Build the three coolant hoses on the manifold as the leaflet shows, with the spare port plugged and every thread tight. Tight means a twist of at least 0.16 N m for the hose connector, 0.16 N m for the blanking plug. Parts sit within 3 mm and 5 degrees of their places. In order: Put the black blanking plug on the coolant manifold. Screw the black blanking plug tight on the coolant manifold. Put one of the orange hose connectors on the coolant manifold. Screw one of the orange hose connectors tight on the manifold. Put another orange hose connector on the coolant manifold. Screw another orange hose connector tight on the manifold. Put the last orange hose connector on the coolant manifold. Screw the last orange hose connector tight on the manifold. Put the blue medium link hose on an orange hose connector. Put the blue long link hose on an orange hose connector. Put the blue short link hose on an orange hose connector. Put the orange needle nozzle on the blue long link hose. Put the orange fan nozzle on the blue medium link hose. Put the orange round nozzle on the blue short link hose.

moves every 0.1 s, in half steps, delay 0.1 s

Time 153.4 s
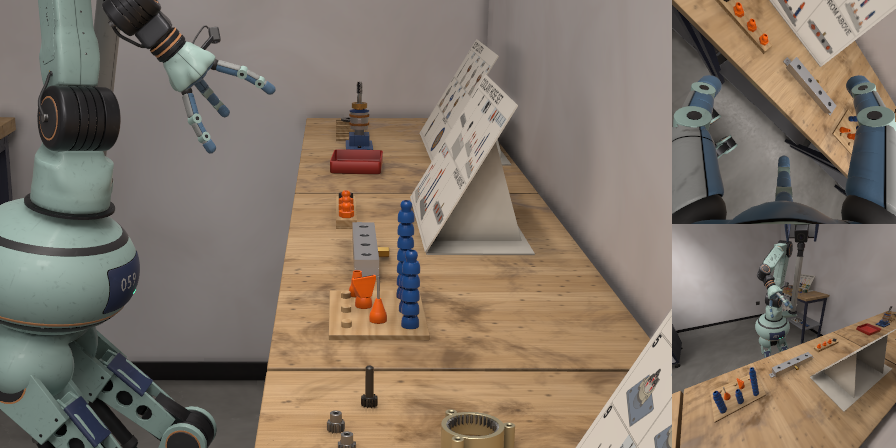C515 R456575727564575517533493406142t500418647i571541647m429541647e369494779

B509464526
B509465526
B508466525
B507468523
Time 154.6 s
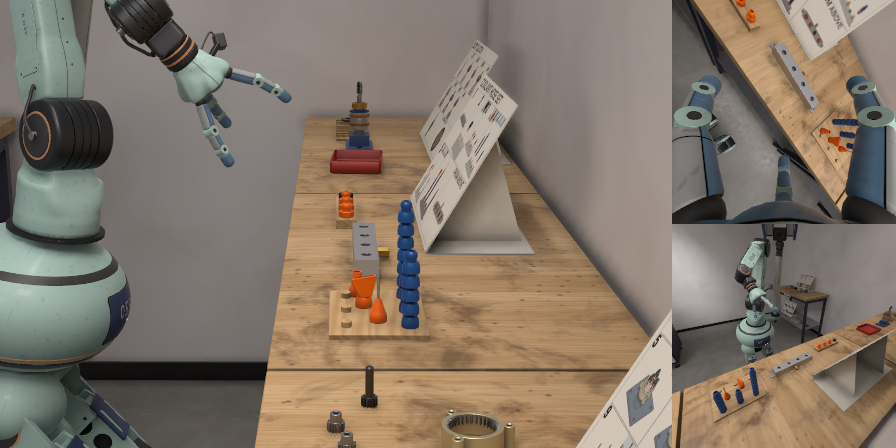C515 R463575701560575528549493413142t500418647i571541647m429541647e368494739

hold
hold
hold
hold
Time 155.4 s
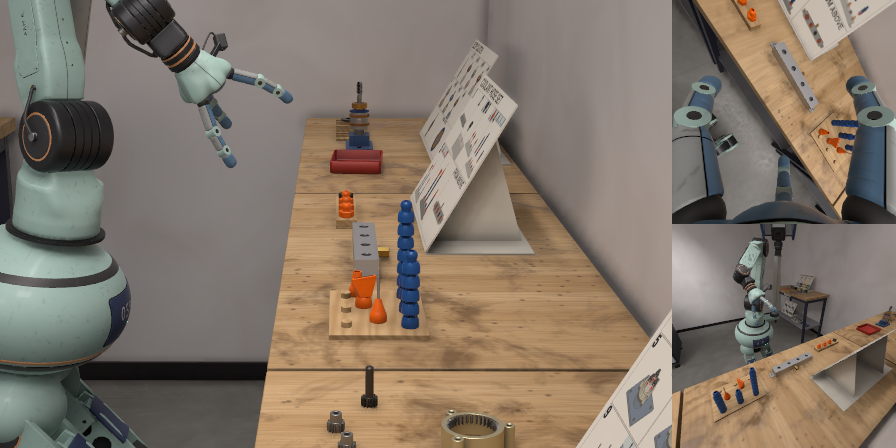C515 R463575702558575531555492417137t500423647i566538647m434538647e368494737

R488510552479438501500t500508499i491495499m509495499
R492508563474416498500t500506500i491495500m509495500
R495504564472402498500t500505500i491495500m509494500
R503500553476412495500t500506500i490494500m510494500
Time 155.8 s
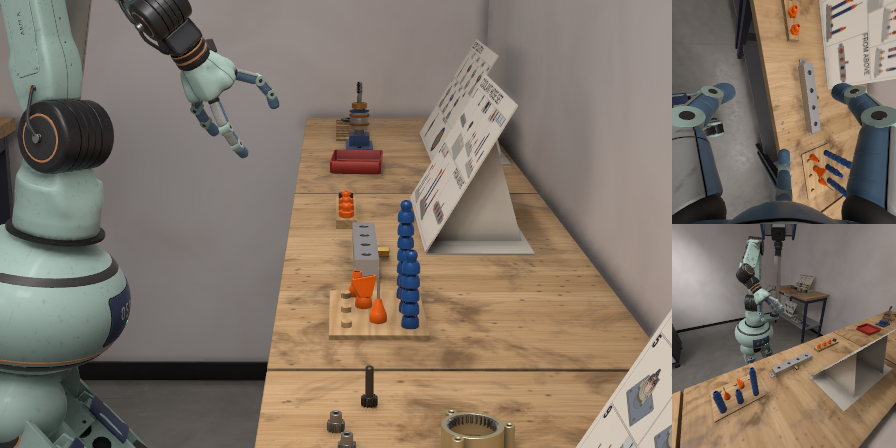C515 R461577715539582543588480458111t500435647i554531647m446531647e368491725

R511498537483428494500t500507500i490494500m510494500
R514496531486436493500t500508500i490494500m510495500
R516496530486438493500t500508500i490494500m510494500
R523496531486440491500t500508500i490494500m510494500
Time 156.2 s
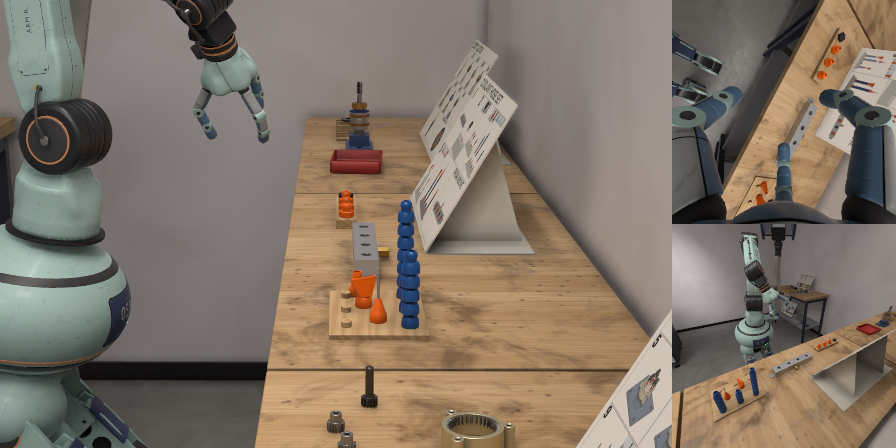C515 R463577723517587545595473515088t500443647i543525647m457525647e376488715

R531496533488438492500t500508500i489494500m510494500
R535496533488438492500t500508500i489494500m511494500
R539498534489436490500t500511500i489494500m511494500
R554502553486420487500t500512500i494496500m509495500
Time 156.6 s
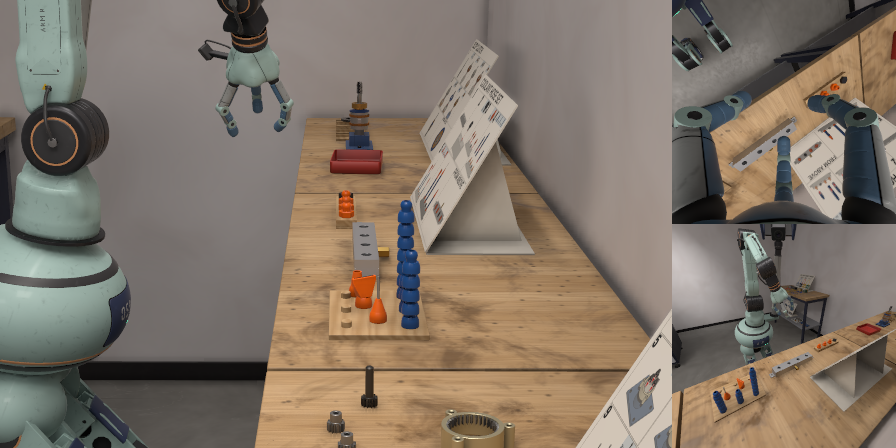C515 R469576730502591541576472559062t500453647i531518647m469518647e389487709

R574508572485404481500t500512500i495497500m505497500
R580516583486408482500t500512500i496498500m503498500
R576522586490416484500t500503499i495497498m505497498
R568530589492424485500t500514495i480489491m519489491
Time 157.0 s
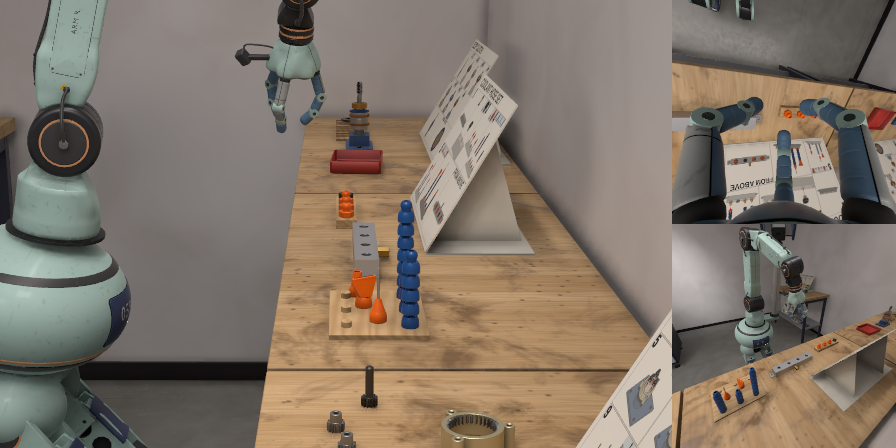C515 R482578744490596528525475594044t500467647i525514647m476514647e408489710

R562536592492432485500t500504499i495497498m505497498
R555544593494438486500t500515496i485492493m514492493
R548548593494444486500t500498503i510506505m490506505
R542554592495450487500i510506504m490506504
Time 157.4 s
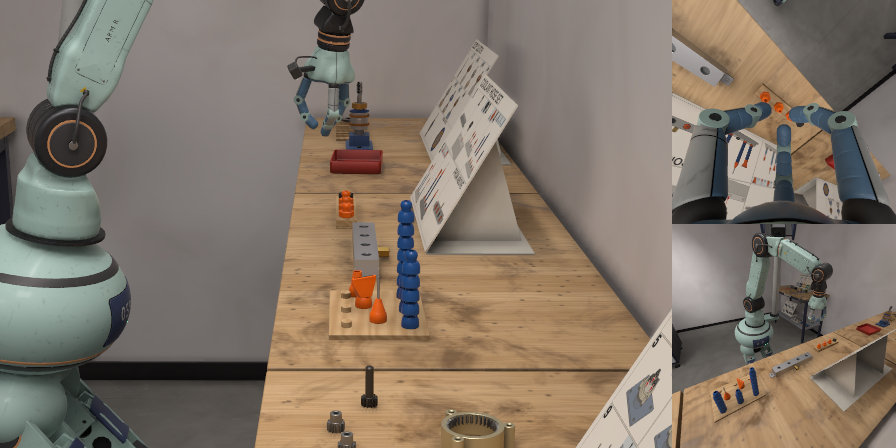C515 R497587766488598513465484592014t500479644i511506641m489506641e432500724

R535560593495452488500t500494503
R529564592495454488500
R523568589496458489500
R518568582498462490500
